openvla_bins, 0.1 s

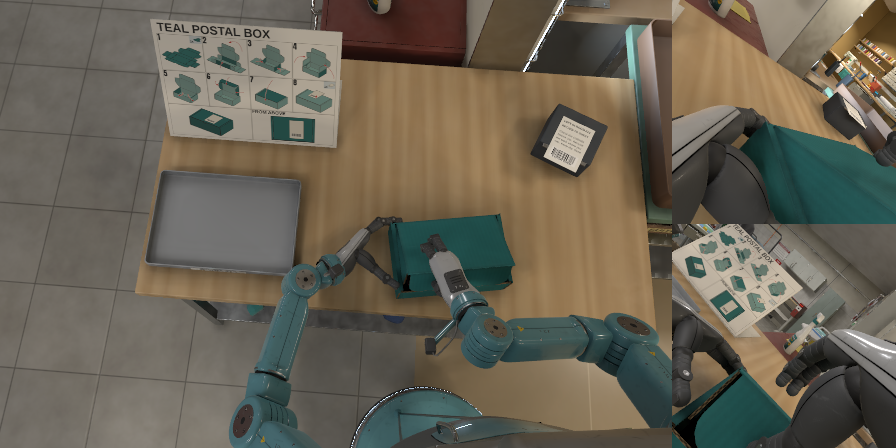R 187 80 1145, -11 -9 99, -24 -96 -11, 58, tips 15 7 125, 21 79 125, 4 80 125. L 133 61 1223, 97 20 15, -10 85 -52, 96, tips 16 27 114, 21 -122 113, 4 -124 115. Base. Camera 1249, 0 -31 -95

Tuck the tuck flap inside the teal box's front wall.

128 131 132 135 125 129 111 128 129 128 128 128 128 128 128 128 128 128 128 128 128 128 255 128 128 128 128 128 128 128 128 128 128 128 128
